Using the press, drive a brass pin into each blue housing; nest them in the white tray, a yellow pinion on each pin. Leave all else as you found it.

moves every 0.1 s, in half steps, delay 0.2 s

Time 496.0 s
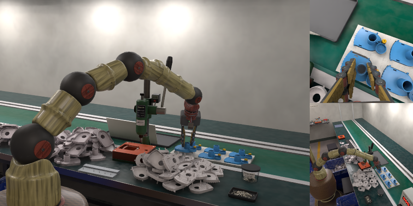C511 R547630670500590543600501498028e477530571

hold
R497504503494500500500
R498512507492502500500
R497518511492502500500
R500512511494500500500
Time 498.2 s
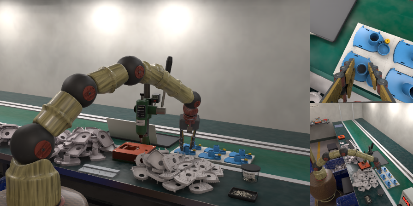C511 R547635672500591542600501497038e478534574

hold
hold
R496476493
R496454484500500500540
R498428477501502499540
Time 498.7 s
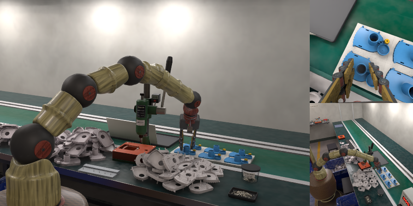C511 R547635672500591542600501497038e478533573

R498418474500502500540
R498402477500500500540
R498392480500498500540
R499392482500498500540
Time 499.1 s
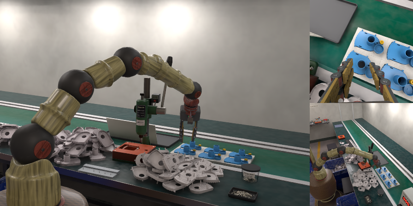C511 R547616667501590543600501496054e475523568

R499400484499500501532
R499426487
R499450493
R497476494
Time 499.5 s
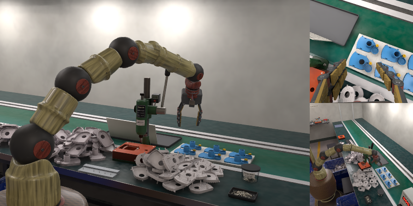C511 R547600665500591542600501497085e472516564

hold
R496496498
hold
hold
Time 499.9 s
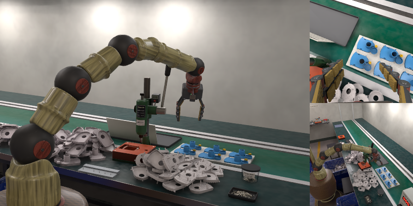C511 R547597664500591542600501497090e472515563

hold
hold
hold
hold
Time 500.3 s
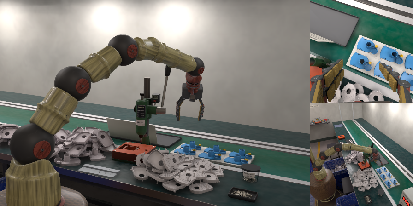C511 R547597664500591542600501497090e472515563

hold
hold
hold
hold
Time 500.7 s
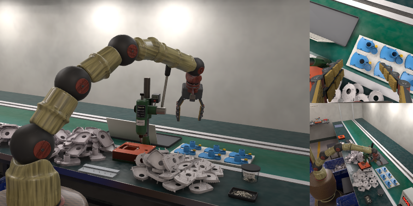C511 R547597664500591542600501497090e472515563

done
